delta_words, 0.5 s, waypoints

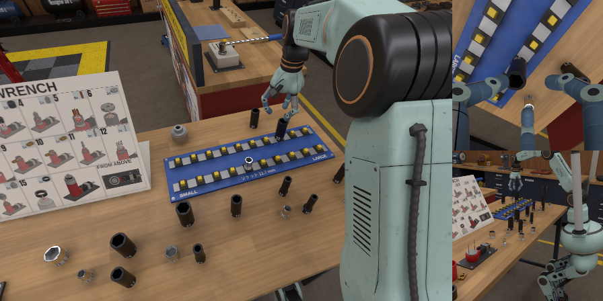R 177 443 557, 0 100 1, -41 -1 91, 51, tips 0 -34 146, 29 17 146, -29 16 146. Base. Camera 566, 0 75 66, 100 0 0

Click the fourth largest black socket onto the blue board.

R left 55 down 3 away 53 ccw 27 open 4t500498500i502501500m498501500 B500500500
